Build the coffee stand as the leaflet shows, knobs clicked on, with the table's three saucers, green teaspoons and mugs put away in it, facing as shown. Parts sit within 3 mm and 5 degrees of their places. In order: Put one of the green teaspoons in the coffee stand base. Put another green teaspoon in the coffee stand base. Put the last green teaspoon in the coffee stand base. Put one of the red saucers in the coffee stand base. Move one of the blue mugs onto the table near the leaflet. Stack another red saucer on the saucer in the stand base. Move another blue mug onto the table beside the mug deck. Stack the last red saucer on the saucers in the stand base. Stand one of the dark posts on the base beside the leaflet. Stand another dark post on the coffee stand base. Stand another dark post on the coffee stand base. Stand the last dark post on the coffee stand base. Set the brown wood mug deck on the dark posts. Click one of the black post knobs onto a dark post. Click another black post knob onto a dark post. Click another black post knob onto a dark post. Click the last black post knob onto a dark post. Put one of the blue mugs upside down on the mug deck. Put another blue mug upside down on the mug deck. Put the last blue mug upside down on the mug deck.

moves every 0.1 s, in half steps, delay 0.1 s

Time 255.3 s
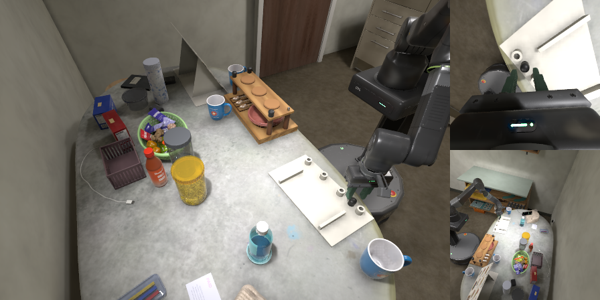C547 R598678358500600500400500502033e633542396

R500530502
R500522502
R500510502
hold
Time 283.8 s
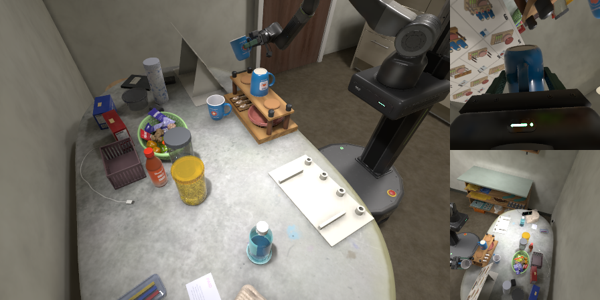C547 R514633540420505441546442433077e597554541

R526486478453508460500
R526492478453508460500
R528496478453510462500
R528498478453510462500
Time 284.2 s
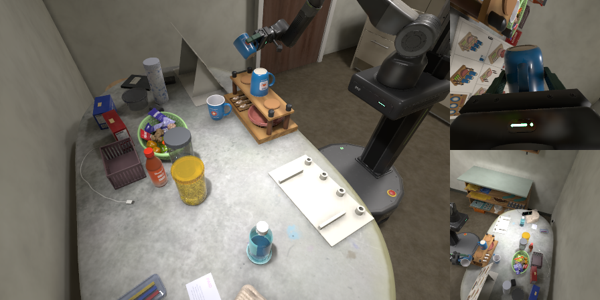C547 R519631536418509444519411458077e599547538

R526498478451510462500
R526500478451512462500
R526498478451512464500
R528498476451514464500
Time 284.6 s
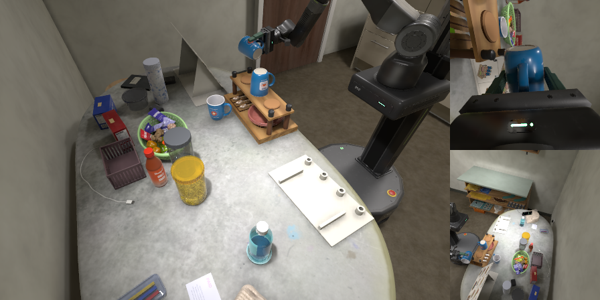C547 R525632531416512447488401495077e601542535

R528500478451514464500
R526498478451514466500
R526498478449514466500
R528498478449514466500
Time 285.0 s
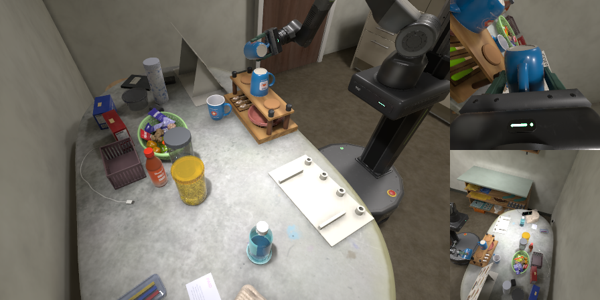C547 R530632526414516451464413535077e602538531

R528500478449516468500
R526502478449516468500
R526504476449516468500
R526508478447518470500
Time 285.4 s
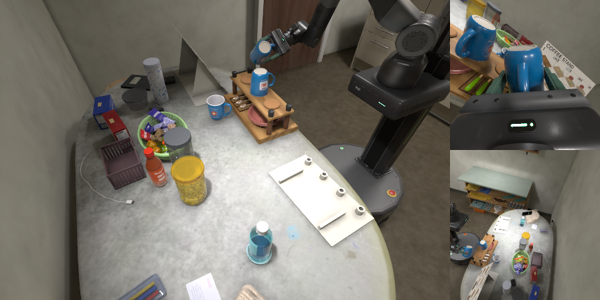C547 R536633521413519455452445569077e603534528

R526512478448518472500
R526518478450516472500
R526522478452516474500
R521522484462514481500
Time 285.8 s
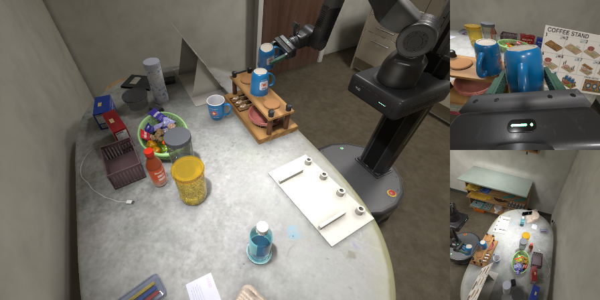C547 R542637517411522459456487589077e601535526

R513518489477508488500
R508510493489504493500
hold
hold
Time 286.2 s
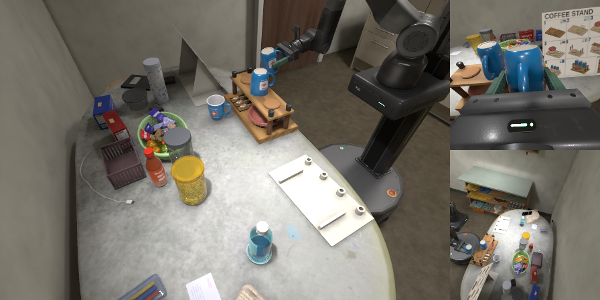C547 R543640515411523461459500591077e599537526

hold
R485496493496500506500
R469496484495500510500
R454498478493500515500
R446498474491500519500
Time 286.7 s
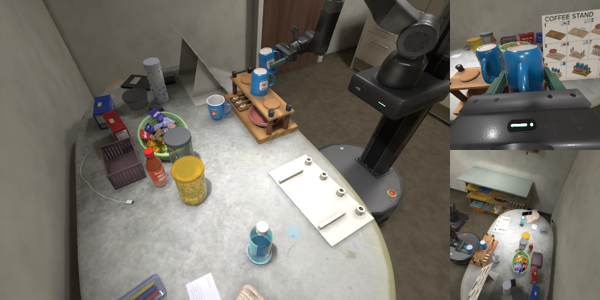C547 R538640513410517460459500591077e594541523

R444498472492500521500
R444498472491500519500
R446500474495500512500
R450504476498500506500
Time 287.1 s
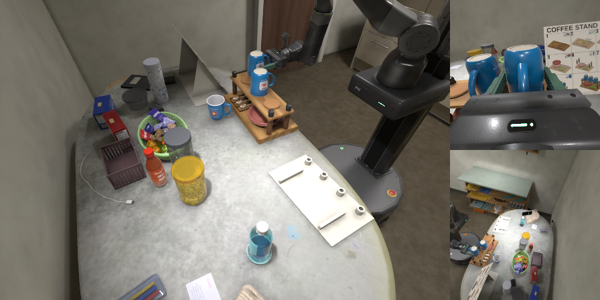C547 R525640508409502459459501591077e584550516

R469512484498500504500
R489518493
R502520498
R504514498
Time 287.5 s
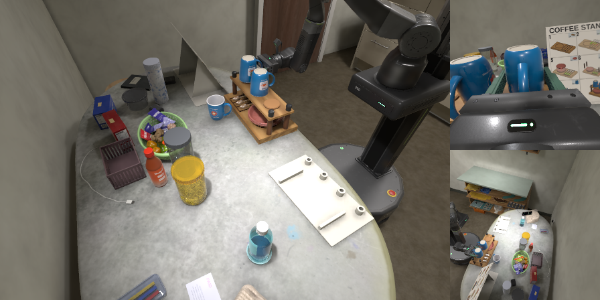C547 R519644505409500459459500591077e581555514

R502508500
R502500500
hold
hold
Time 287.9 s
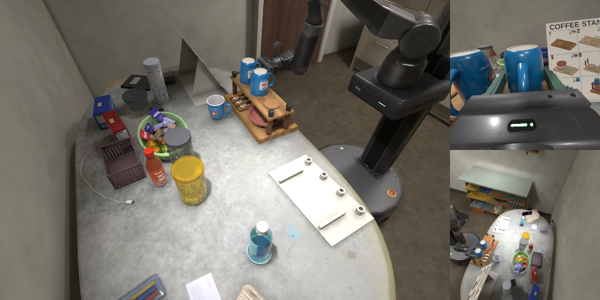C547 R519645505409499459459500591077e580556514

R502500500500500500511
hold
hold
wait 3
R514498503
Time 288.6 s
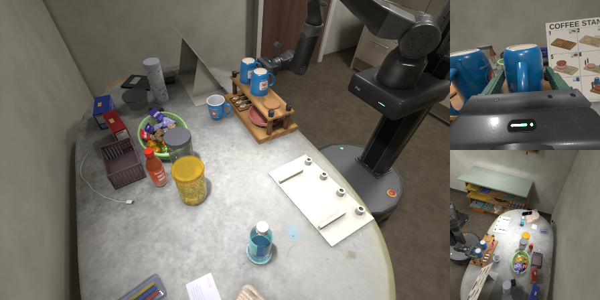C547 R519645505409499459459501591088e580556514

R533498513
R560496527
R589496537
R583480534506500496500
